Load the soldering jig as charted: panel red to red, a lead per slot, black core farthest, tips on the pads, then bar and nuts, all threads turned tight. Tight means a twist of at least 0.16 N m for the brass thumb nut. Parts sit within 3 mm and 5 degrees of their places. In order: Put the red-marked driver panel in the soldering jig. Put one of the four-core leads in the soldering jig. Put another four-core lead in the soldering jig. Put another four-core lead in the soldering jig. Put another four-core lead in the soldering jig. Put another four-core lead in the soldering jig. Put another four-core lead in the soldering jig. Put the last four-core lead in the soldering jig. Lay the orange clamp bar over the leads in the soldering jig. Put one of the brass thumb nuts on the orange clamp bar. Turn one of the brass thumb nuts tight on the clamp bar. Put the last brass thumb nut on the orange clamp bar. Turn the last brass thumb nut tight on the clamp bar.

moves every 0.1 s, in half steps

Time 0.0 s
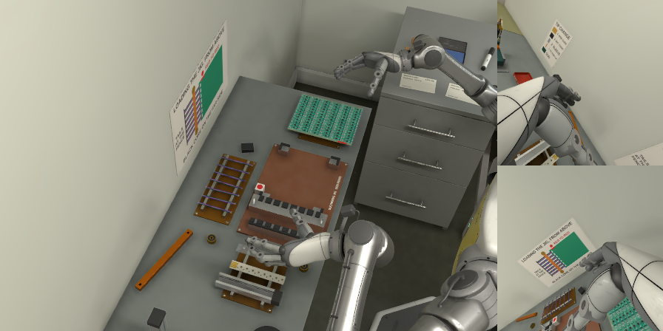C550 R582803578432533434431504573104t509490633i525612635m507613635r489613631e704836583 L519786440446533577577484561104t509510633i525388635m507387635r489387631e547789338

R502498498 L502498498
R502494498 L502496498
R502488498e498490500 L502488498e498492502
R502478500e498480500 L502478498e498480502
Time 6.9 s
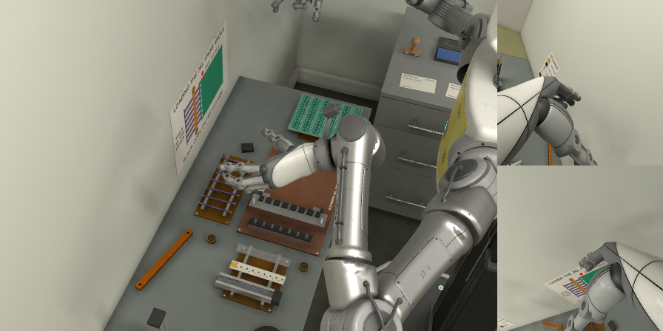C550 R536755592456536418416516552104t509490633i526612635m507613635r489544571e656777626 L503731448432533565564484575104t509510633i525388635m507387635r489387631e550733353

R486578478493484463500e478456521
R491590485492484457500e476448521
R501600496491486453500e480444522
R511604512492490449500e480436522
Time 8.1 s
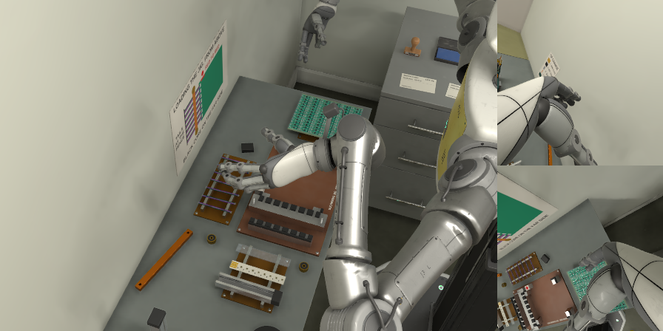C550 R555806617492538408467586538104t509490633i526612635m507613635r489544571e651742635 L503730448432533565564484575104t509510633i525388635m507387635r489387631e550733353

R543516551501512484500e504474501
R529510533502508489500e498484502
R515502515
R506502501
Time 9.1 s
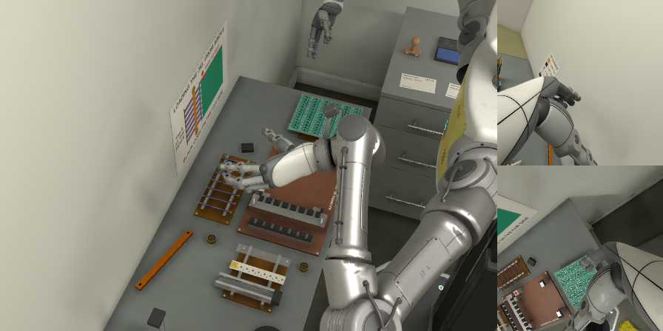C550 R560808624490539409475588541104t509490633i526612635m507613635r489544571e652738636 L503730448432533565564484575104t509510633i525388635m507387635r489387631e550734353

R503494495
hold
hold
R504512499501500496500t500503501i500499500m500499500
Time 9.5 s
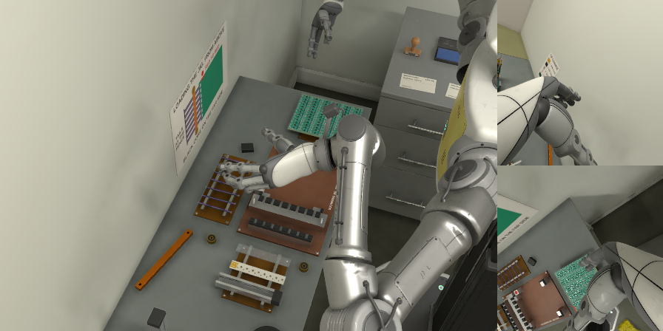C550 R561807624490539409475588541104t509490633i526612635m507613635r489544571e653737635 L503730448432533565564484575104t509510633i525388635m507387635r489387631e550734353

R508528500503502493500t501506501i500495501m500496500
R511538502503502493500t501509500i500492500m500493500
R513542504505502493500t502510500i500491500m500490500
R513544504505502493500t502509500i500491500m500489500
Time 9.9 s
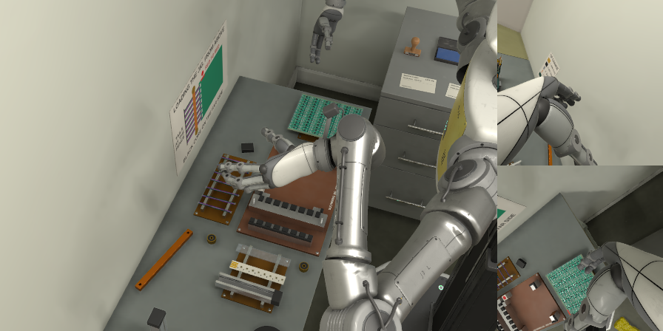C550 R563816625491542410480588543085t511501634i526602635m506603635r489544571e651740635 L503730448432533565564484575104t509510633i525388635m507387635r489387631e550734353

R513542502505504493500t502510500i500490500m500489500
R515544501505504493500t502510500i500489500m500490500
R515544501504502491500t502511500i500489500m500490500
R513544502506502491500t502510500i500490500m500489500
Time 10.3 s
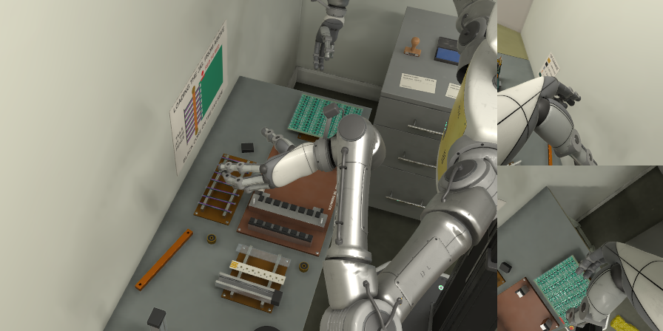C550 R565826626492545411487588546059t513514634i526588636m506590635r489544571e650744635 L503730448432533565564484575104t509510633i525388635m507387635r489387631e550734353

R511542502507502493500t502510500i500490500m500489500
R513544502505502493500t501509500i500490500m500489500
R515544503505502493500t501509500i500489500m500489500
R513542504507504493500t501509500i500489500m500489500
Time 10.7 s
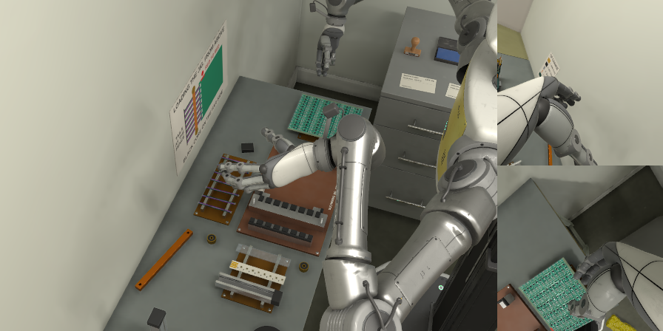C550 R567834627493548413491587548037t514524634i526577636m506577635r489544571e648748635 L503731448432533565564484575104t509510633i525388635m507387635r489387631e550734353

R513542502507504493500t501509500i500494500m500489500
R513542502504502491500t501508500i500494500m500495500
R513544502504502491500t500503500i500496500m500497500
R511544502505502493500t500503500
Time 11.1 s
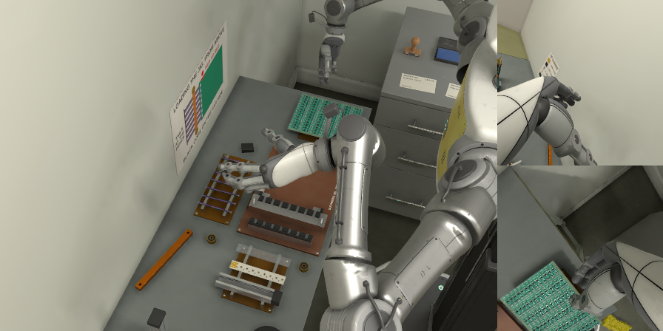C550 R570845628494551414498586552018t516533634i526567636m506568636r489544571e646753634 L503731448432533565564484575104t509510633i525388635m507387635r489387631e550734353

R513542502507502493500t500504499i499496499m500496499r500500499
R511538502505502493500t500500501i500499500m500499500r500499500
R509530502505502495500t500500501
R506518499504502497500t500499500
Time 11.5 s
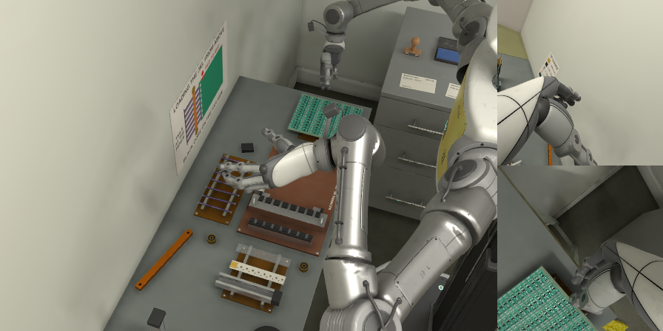C550 R572853628495554416503584554015t516534635i526566636m506566635r489543571e644757633 L503730448432533565564484575104t509510633i525388635m507387635r489387631e550734353

Ri500501500
Rr500501500
hold
R502500498
R500508492
